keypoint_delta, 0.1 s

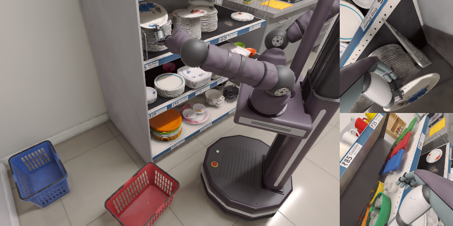R 326 151 1351, -91 3 41, 41 26 88, 114, tips 15 -24 137, 21 109 141, 4 109 141, -13 110 136, -28 111 118. L -80 460 1243, -35 -49 80, 20 -87 -45, 0, tips 15 -35 139, 21 -50 140, 4 -50 140, -12 -46 136, -28 -49 121. Camera 1542, 0 67 74, 100 0 0

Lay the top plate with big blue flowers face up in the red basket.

R500500500501500499501500499 L550473498470517495471511489t501485495i499509497m500503499r500501499
